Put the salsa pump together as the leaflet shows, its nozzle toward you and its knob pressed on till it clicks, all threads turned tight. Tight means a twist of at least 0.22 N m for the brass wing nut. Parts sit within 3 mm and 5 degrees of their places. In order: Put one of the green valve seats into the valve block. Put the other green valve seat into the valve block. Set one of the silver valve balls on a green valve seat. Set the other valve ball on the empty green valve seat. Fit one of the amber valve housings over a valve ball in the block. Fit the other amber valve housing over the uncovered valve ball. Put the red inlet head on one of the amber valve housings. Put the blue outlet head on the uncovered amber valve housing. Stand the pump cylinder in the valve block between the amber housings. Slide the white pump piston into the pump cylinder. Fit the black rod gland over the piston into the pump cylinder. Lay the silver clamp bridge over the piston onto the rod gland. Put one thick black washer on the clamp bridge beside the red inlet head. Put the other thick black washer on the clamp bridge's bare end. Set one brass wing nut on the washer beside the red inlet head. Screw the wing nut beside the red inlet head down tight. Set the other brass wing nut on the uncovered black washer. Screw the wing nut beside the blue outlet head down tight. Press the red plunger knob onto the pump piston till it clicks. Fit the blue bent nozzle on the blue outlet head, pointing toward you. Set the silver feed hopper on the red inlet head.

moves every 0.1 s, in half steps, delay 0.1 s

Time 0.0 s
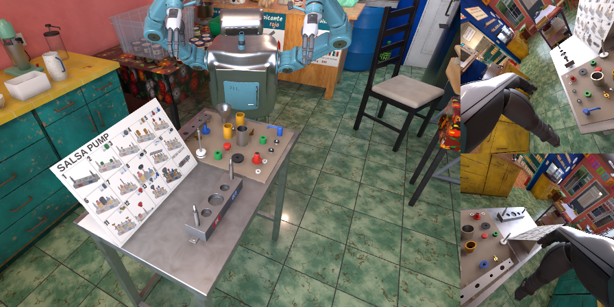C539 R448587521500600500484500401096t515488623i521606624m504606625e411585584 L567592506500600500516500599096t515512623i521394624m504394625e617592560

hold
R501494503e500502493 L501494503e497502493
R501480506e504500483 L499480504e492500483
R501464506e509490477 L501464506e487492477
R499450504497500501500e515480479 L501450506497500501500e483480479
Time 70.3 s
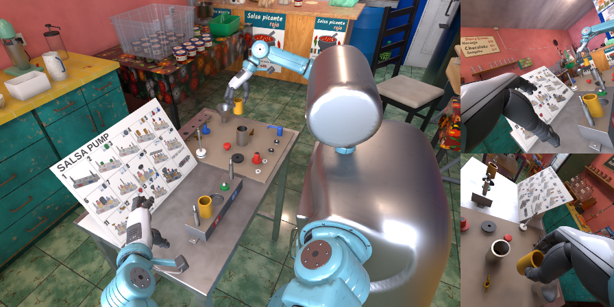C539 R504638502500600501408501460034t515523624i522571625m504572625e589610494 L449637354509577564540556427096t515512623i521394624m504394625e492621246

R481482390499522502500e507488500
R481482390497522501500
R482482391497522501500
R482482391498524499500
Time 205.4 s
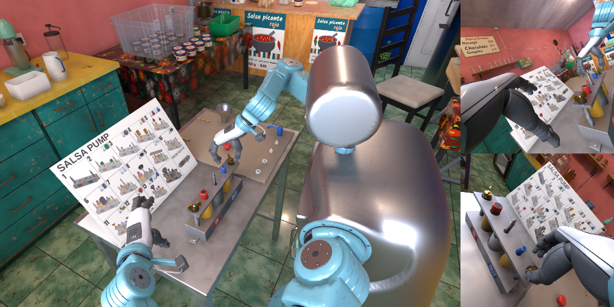C539 R490646420500600500401500511042t511517624i521573625m504574625e545601484 L449637354509577563540556427096t515512623i521394624m504394625e491620246

R455500520t506502500
R473500540t505505500
R493500549t502507499
R518502544502500501500t498507499
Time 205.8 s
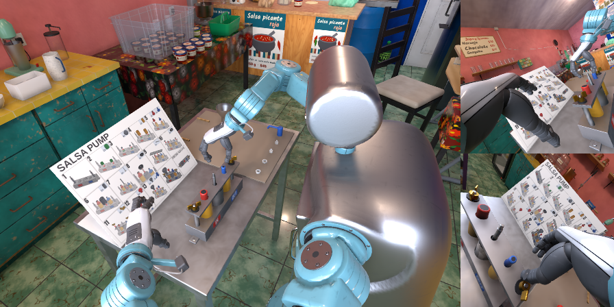C539 R484645426500600499401500511041t521517625i521573625m504574625e548603486 L449637354509577564540556427096t515512623i521394624m504394625e492620246

R537502535t495505499
R548502511t493501500e539494514
R550502488t493497501
R534502465t495495501
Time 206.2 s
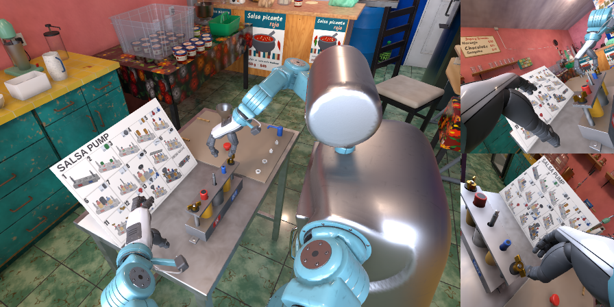C539 R492645429500600500401500511034t515525624i521573625m504574625e555602489 L449637355509577564540556427096t515512623i521394624m504394625e492620246

R512502455t498495501
R487502455t500495501
R469500464t502496500
R456500487t504497500
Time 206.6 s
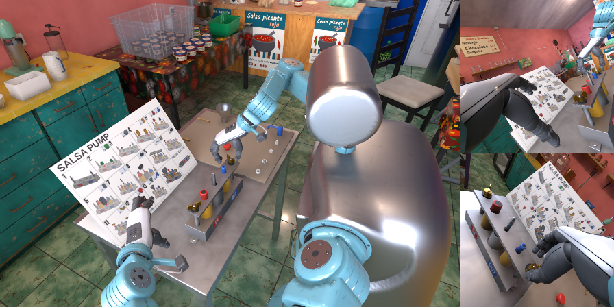C539 R491646420500600500401500511041t510518625i521573625m504574625e546602485 L449637355509577563540556427096t515512623i521394624m504394625e492620246

R453500509t505500500
R464500531t506504500
R481500545t504507500
R505500549t500508499
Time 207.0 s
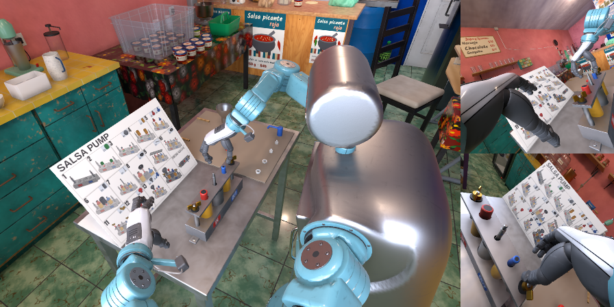C539 R484646425500600500401500511043t521516625i521573625m504574625e547603485 L449637354509577564540556427096t515512623i521394624m504394625e492620246

R528502544t495507499e555500526
R545502523t494504499
R550502501t493499500
R541502475t495496501
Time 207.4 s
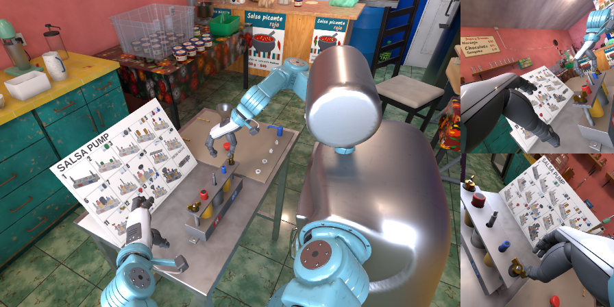C539 R491646430500600500401500511033t516526623i521573625m504574625e555603489 L449637355509577564540556427096t515512623i521394624m504394625e491621246

R524502458t497495501
R498502453t499494501
R476500457
R461500476t503496501
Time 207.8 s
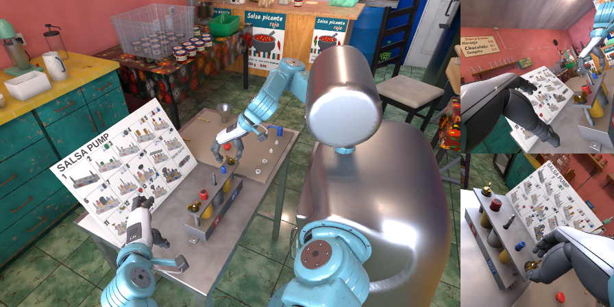C539 R492646421500600500401500511039t510520624i521573625m504574625e547602485 L449637355509577563540556427096t515512623i521394624m504394625e491621246

R452500496t505499500
R458500522
R470500540t505504500e523500513
R494500547t502507499
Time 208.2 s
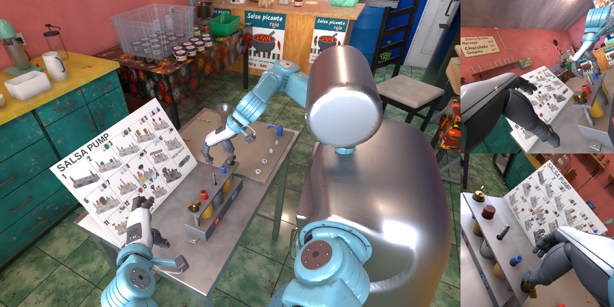C539 R484646423500600500401500511044t519515625i521573625m504574625e546602485 L449637354509577564540556427096t515512623i521394624m504394625e492621246

R518502548t497507499
R538502533t495505499
R549502514t493501500
R548502487t494498501
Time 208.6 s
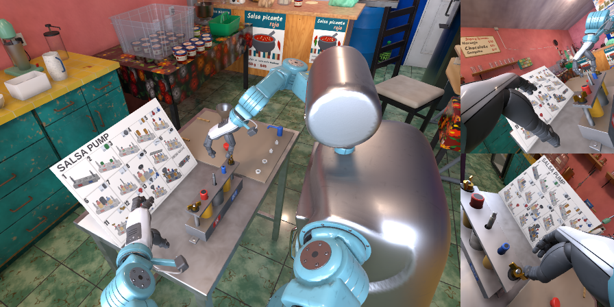C539 R490646430500600500401500511033t517526623i521573625m504574625e555603489 L449637354509577564540556427096t515512623i521394624m504394625e491621246

R535502466t496496501
R508504452t498495501
R482504452t500495501
R471504468t502496500
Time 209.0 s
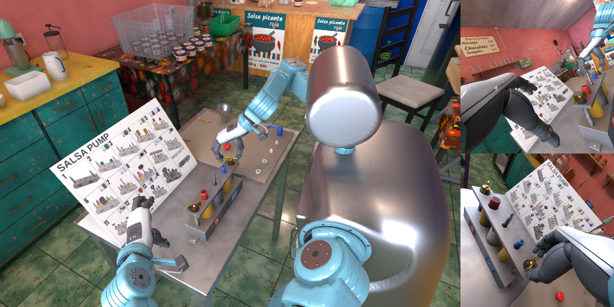C539 R492647422500600500401500511038t510521624i521573625m504574625e548602486 L449637355509577563540556427096t515512623i521394624m504394625e491621246

R471504492t504498500
R482504505t505500500
Rt505503500
Rt505505500
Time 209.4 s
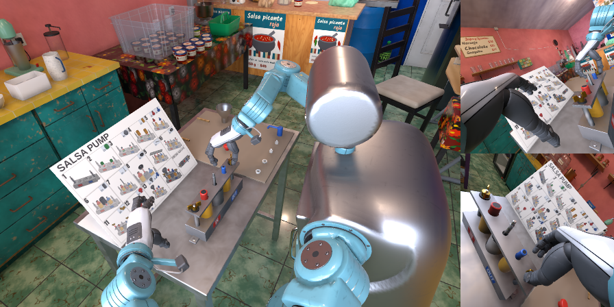C539 R489647421500600500401500511044t513515625i521573625m504574625e545603485 L449637354509577564540556427096t515512623i521394624m504394625e492621246

Rt504507500
Rt504508500
Rt503508499
R493500503500512500500t503508499e492490494
